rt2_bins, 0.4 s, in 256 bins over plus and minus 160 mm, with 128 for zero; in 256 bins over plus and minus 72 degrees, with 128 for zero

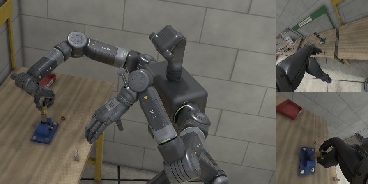R 481 -321 161, 0 0 -100, -88 -47 -1, 22, tips 17 28 124, 24 64 125, 6 65 125, -10 40 58, -21 40 53. L 418 245 458, 0 0 -100, -100 0 0, 96, tips 15 12 123, 21 -106 124, 4 -106 125, -13 -107 122, -28 -104 102. Base. Camera 852 1203 1381, -40 -71 -58, -90 43 10

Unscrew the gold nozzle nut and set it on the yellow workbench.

0 129 128 128 129 128 207 236 127 128 127 128 128 128 128 128 128 127 129 128 128 129 127 128 128 128 128 128 128 0 128 128 128 128 128 128 128 128 128 128 128 128 128 128 128 128 128 128
